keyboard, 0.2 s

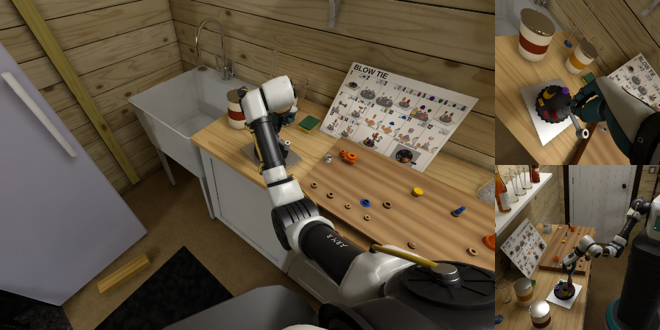R 96 477 589, 0 100 0, 33 0 94, 0, tips 15 43 124, 23 53 125, 7 52 125, -10 40 66, -22 39 59. Base. Head -21 48. Camera 1548, 0 75 67, 100 0 0

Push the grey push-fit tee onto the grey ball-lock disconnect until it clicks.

> f7 s1 thumb 1 11 -5 index -1 -6 -2 middle 0 -5 -3 ring 0 0 -1 little 0 0 -1
